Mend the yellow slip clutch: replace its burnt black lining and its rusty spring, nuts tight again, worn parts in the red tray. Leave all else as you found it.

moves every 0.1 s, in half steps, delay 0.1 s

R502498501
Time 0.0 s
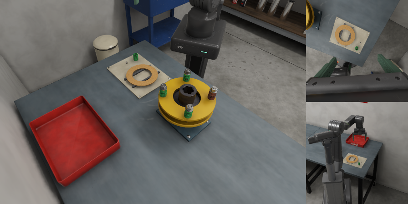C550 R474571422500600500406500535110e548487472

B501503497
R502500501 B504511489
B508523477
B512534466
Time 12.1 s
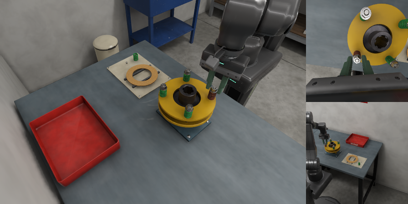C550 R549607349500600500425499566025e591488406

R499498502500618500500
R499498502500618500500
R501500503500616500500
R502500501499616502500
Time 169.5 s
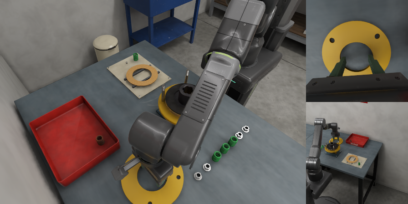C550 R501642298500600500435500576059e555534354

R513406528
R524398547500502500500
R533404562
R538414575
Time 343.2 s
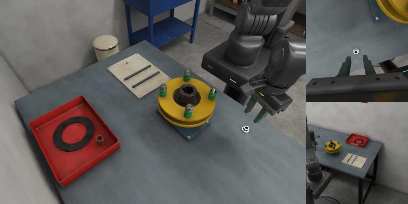C550 R582629338500600501454499589032e601494387

R501528503498478499500
hold
R499500502
hold
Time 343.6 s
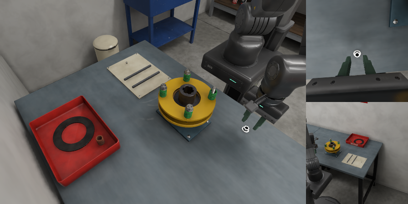C550 R584637337500600500437500578032e601498380

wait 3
R496498503
hold
R499500502
hold
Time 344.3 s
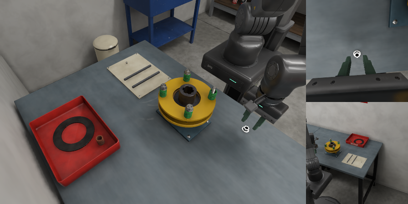C550 R583637337500600500437500578032e601498380

hold
R499518502
R501536503
R499538502
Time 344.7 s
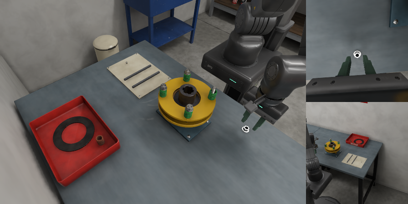C550 R584638337500600500437500578032e601499379

R499528502
R498514504
R501504503
hold
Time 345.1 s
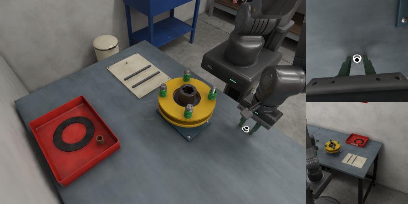C550 R584645337500600500437500578032e601502373

R499498502500500500476
hold
hold
hold
hold
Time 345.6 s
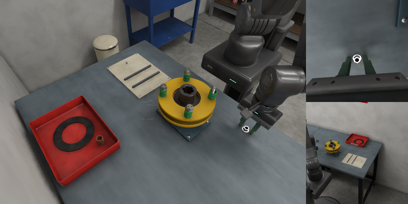C550 R584645337500600500437500578032e601502373

hold
hold
hold
R499478502500482500500
R496454503500460500500
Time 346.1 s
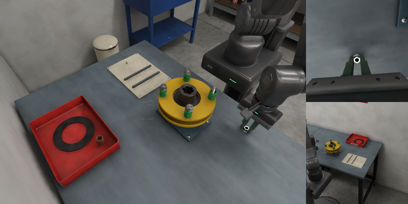C550 R584645337500600500437500578016e601502373

R488438506500432500500
R481434509500410500500
R475434510500400500500
R472438513500396500500
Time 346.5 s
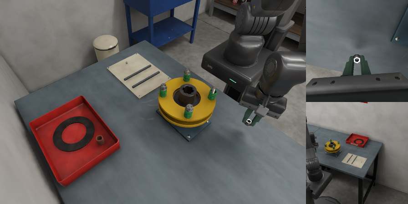C550 R581633338500600500409500541016e600496384

R465440512500396500500
R463440513500396500500
R460444514500396500500
R457446517502396501500
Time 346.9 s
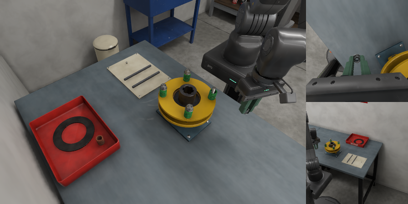C550 R574620340500600499406500465016e598491396

R455448516501398503500
R452450517499398502500
R449452518500396500500
R448456517500396500500
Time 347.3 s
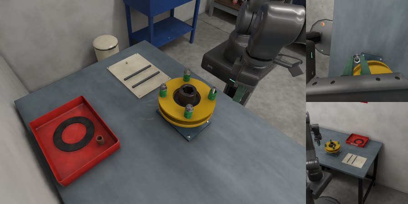C550 R565609344500600500456500410016e596488405

R445464518500396500500
R444470520500398500500
R454490518500414500500
R470510512500434500500
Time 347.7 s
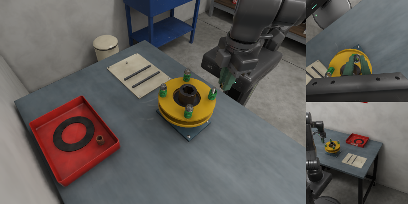C550 R553600348501600500531500405016e594487410

R484512506499462502500
R495504502499486502500
hold
hold
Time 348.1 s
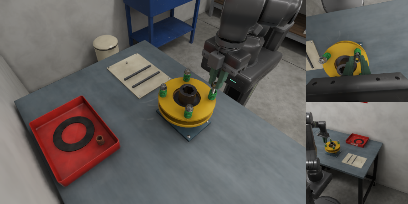C550 R549602349500600500560500420016e592487409

hold
R502506501
R502512501
R502514501
R501512503
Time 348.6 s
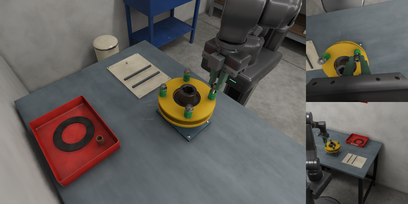C550 R549603349500600500559500420016e592488408

R499510502
R499508502
hold
hold
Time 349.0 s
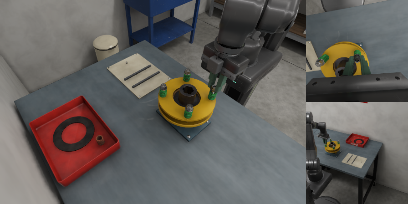C550 R549605349500600500559500420016e591488407

R501502503500548500500
R501502503500598500500
R501502503500616500500
R499502502500618500500
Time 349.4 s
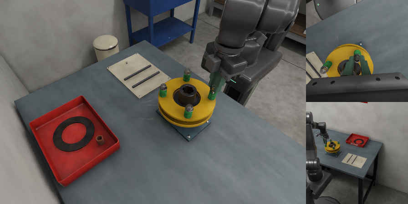C550 R549606349500600500518500402016e591488407

R501502503500618500500
R502502501500618500500
R502502501500618500500
R502502501500618500500
